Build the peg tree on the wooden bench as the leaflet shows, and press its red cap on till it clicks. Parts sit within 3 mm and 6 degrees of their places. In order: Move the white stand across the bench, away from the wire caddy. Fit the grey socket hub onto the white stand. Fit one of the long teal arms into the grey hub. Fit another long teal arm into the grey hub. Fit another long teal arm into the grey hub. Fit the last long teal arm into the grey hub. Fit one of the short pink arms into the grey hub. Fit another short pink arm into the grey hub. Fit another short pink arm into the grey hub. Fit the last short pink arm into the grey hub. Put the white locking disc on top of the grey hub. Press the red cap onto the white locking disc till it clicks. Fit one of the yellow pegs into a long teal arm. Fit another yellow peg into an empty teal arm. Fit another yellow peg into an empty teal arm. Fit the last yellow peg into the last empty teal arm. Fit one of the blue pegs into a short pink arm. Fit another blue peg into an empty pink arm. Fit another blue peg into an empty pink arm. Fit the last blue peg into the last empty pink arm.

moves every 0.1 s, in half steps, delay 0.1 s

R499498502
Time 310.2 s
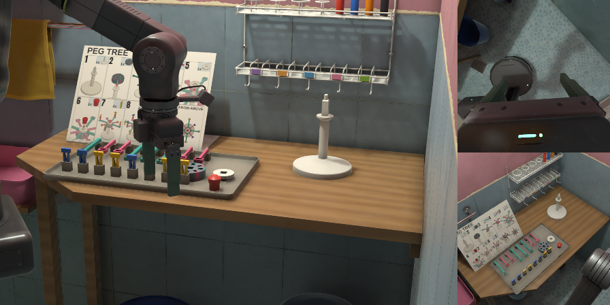C518 R472613542500600500545500410110e402502572

B502498500
B508493500
B517486500
B526479500
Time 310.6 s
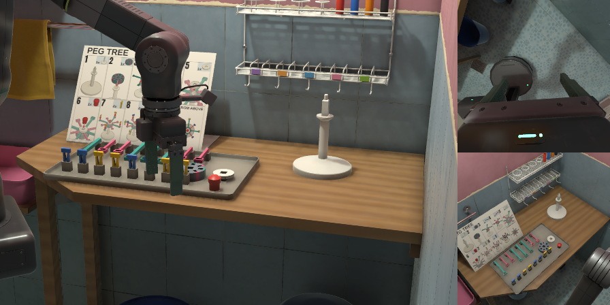C518 R474613541500600500545500410110e404502572

R503502499 B533472500
B539467500
B544463500
B548460500
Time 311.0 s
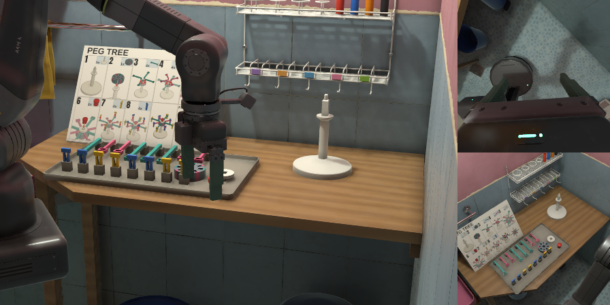C518 R494613537500600500545500410110e421502568

B550458500
B551457500
B550458500
B548460500
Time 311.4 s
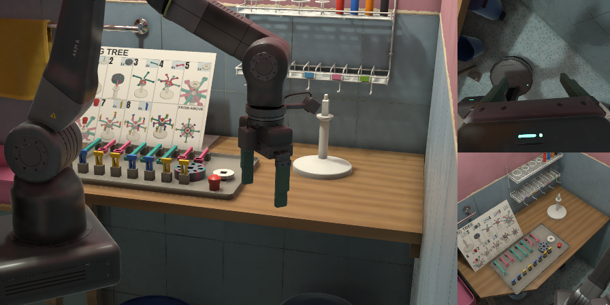C518 R525613529500600500545500410110e455502559

B545463501
B540467501
B533472500
B526478500
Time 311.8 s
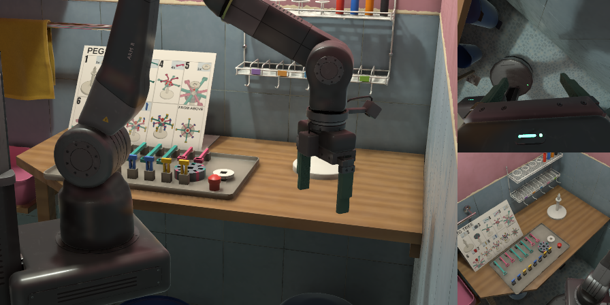C518 R548613524500600500545500411110e477502554

B518485500
B510492500
hold
hold
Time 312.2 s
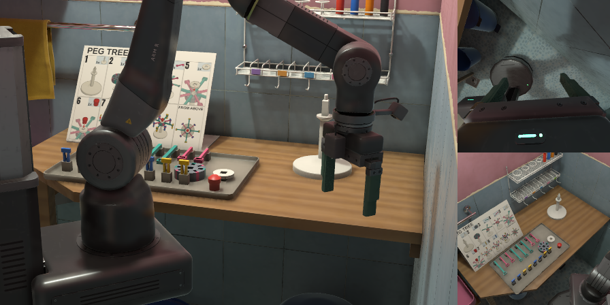C518 R554613523500600500545500411110e484501553

hold
hold
R499478509
R499456525500502500490
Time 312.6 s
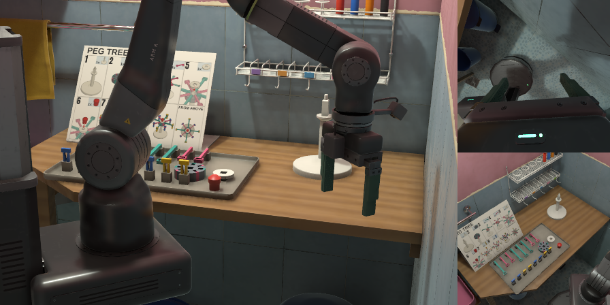C518 R554611523500600500545500411110e483501553

R503444558500508500500
R505444589500510500479
R506450608500512500500
R508458616500516500489
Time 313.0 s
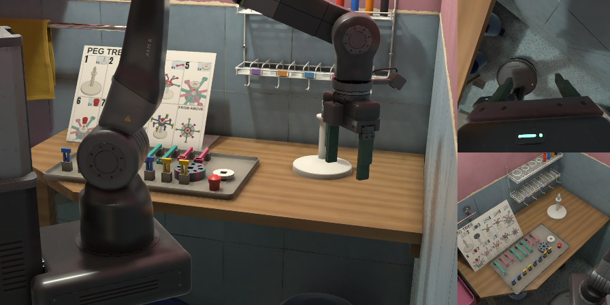C518 R555601537500600500540500408089e477499557

R507466621500518500500
R508472623500518500489
R508478623503518499500
R508480623503520499489
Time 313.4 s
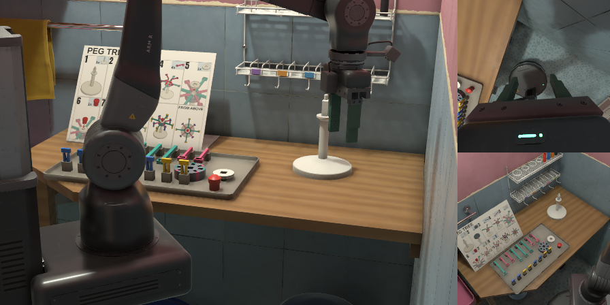C518 R557593566500600499525499403067e472498565

R508484623503522499500
R510486624502522501489
R510488624502522501500
R510490624501522498489
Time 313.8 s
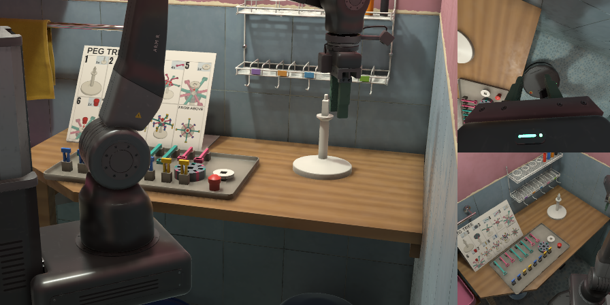C518 R559590593500600499509500400045e475499572

R508494623501522498500
R510496624502522501500
R510498624502520501500
R510498624503520499500
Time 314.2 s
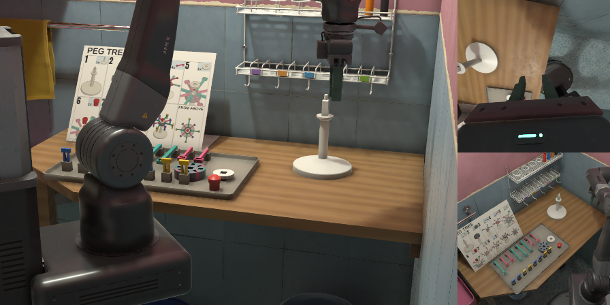C518 R561589617500600499495499400034e479502580

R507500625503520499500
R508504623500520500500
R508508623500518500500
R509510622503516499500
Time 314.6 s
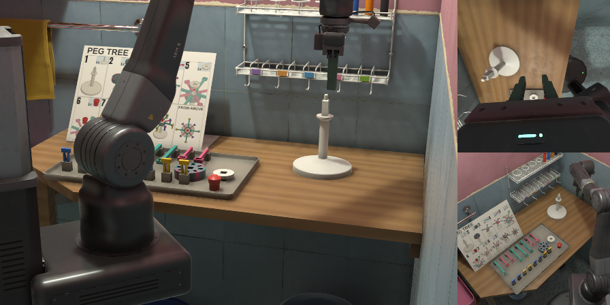C518 R563590647500600499479499402034e488510598

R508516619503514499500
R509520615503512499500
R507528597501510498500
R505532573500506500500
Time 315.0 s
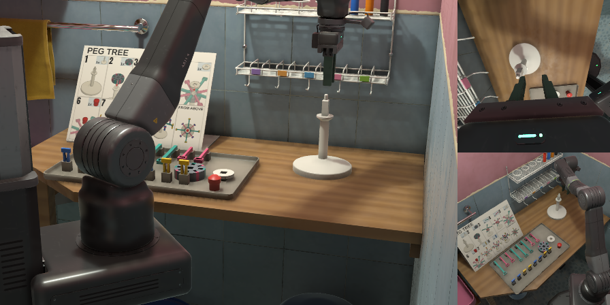C518 R565594672500600499469499405034e494522614

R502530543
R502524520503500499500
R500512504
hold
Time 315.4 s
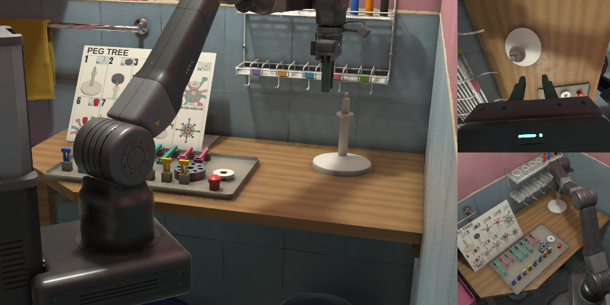C518 R565600679500600500469500405034e496527619

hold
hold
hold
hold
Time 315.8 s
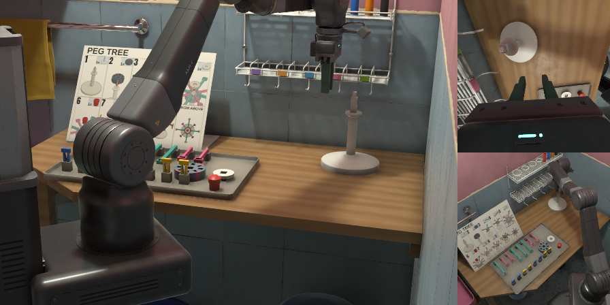C518 R565600679500600500469500405034e496526619

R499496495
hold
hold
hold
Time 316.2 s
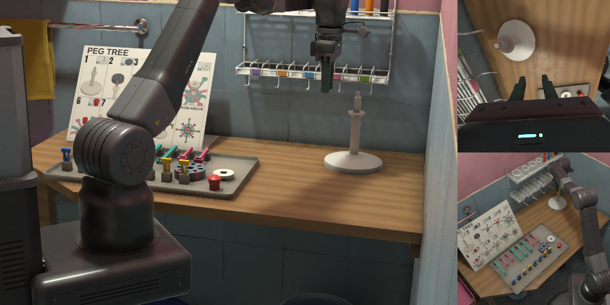C518 R565600678500600500469500405034e496526619

R508490498500496500500
R514484499500488500500
R522486502499466497500
R526488504498444492500
R529490506500426488500
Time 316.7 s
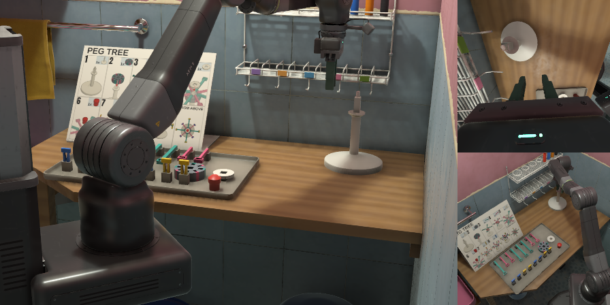C518 R568598679501600500481500402034e497528620

R528492507503414488500
R528496507504410489500
R525496508504410489500
R525498508506410490500
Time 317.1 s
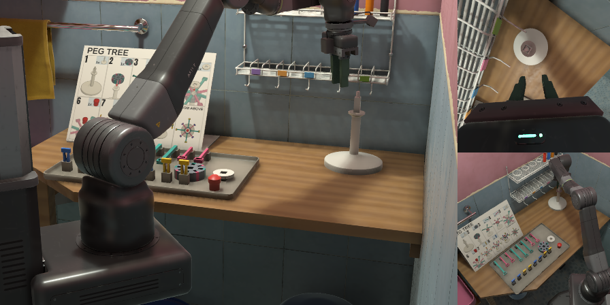C518 R575596681509599505548500412034e499529619

R525498508510412492500
R525500508509424493500
R523500509508438495500
R521502508507456497500
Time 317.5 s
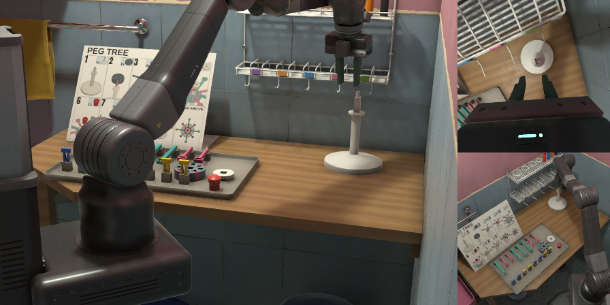C518 R581597684508598516590500456034e503531618

R523504504504474498500
R523510504
R520514505500498500500
R511510502
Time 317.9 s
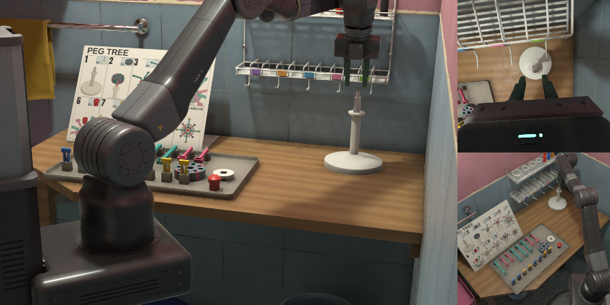C518 R586599685506598520596500471034e507536620

R504502498
hold
hold
R499518502
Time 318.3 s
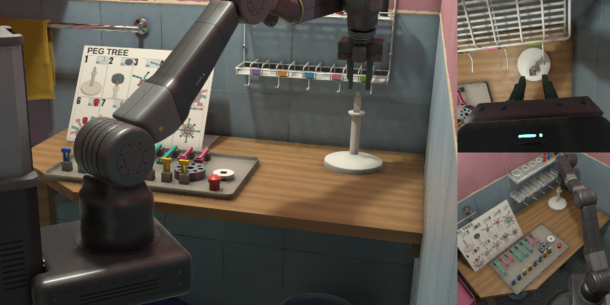C518 R587599686506598520596500471034e508537620

R500540507
R501552510
R501552510
R499544506
